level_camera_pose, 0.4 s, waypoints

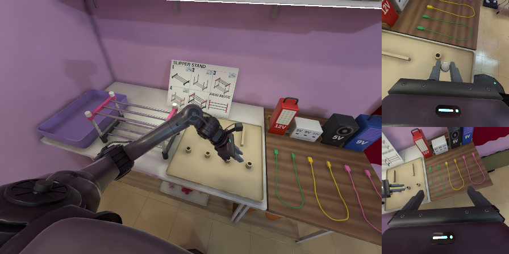R 467 319 86, 20 73 65, 89 15 -44, 110. L 202 543 362, 69 72 -9, -14 1 -99, 23. Base. Head 26 45. Camera 663, 0 71 70, 100 0 0
R617580271520573565589515456110 L550636341569572491486501401023 B500500500 E500500

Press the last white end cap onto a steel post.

L515623343569572508512501401000
